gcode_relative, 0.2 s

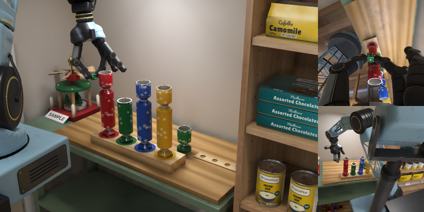R 654 211 268, -7 -16 -98, 88 -48 2, 15, tips 0 -22 175, 30 96 176, 0 17 177, -30 103 173. Camera -440 -733 717, 79 49 -38, 52 -85 -1

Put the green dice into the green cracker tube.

G91 G1 X-3.9 Y-23.1 Z40.4 A0.2 B0.0 C-1.2 S0.6
